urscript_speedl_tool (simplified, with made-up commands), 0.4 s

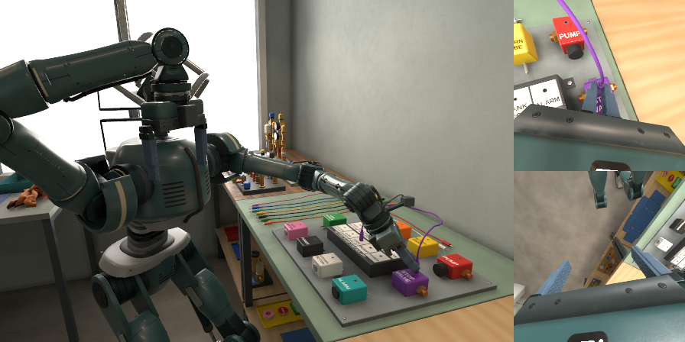R -151 151 592, 0 100 0, 55 0 83, 110. L 365 441 696, 61 77 -16, -24 -1 -97, 10. Base. Camera 519, -1 27 96, 100 3 0

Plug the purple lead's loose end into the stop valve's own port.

right: speedl(in_tool([0.000, 0.000, 0.000, 0.00, 0.00, 0.00]), a=5)
right: rq_move(0)
left: speedl(in_tool([-0.006, 0.000, 0.007, 0.01, 0.01, 0.01]), a=5)
left: rq_move(255)
set_base([0.000, 0.000, 0.000])
